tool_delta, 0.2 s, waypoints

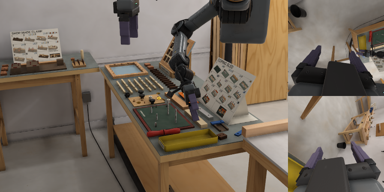R 209 652 1449, 17 59 -79, -12 -78 -61, 94. L -53 251 1171, 0 100 0, 22 0 98, 94. Base. Camera 883, -1 36 93, 100 2 0

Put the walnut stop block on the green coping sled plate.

R516481517495485514500 L500500500500500500500
